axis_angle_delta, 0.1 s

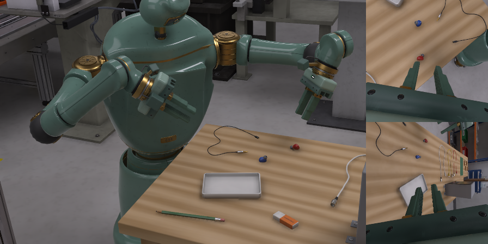R 609 -67 183, 33 74 -58, 29 51 81, 19. L 601 281 102, -1 -46 -89, -99 11 -4, 32. Camera 1828 -474 813, -85 27 -45, 34 94 -7

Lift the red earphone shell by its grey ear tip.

right position: 0.0 0.0 0.0
left position: 1.0 -0.6 -0.6; rotation: 0.99 0.01 -0.16 9.2
